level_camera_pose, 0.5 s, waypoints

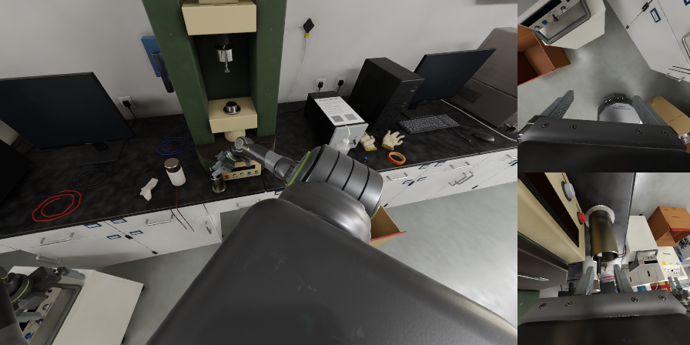R -210 655 542, -72 69 -13, 12 -6 -99, 36. L -618 664 47, 0 100 0, 55 0 84, 110. Camera 786, 0 78 63, 100 0 0
R447664386428569487512494401036 L346666262500600500555500584110

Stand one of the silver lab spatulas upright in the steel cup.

R464652393430571489515500401036
